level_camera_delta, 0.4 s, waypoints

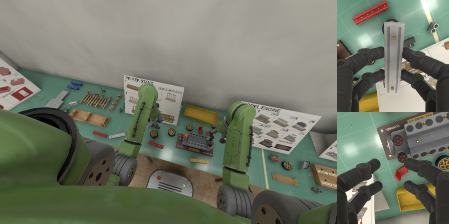R 281 656 235, 0 100 -1, -86 1 50, 31, tips 19 -24 146, 18 23 146, -18 24 146, -18 -24 146. L -87 656 334, 0 100 -1, -71 0 71, 18, tips 19 17 145, 18 -17 145, -18 -17 144, -18 17 145. Base. Camera 846, 0 86 52, 100 0 0

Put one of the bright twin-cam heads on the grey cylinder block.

R504498492501500500501t500500500i500500500m500501500r500501500 L504496492501500500485t500480491i500529486m500528486r500471486 B459456499
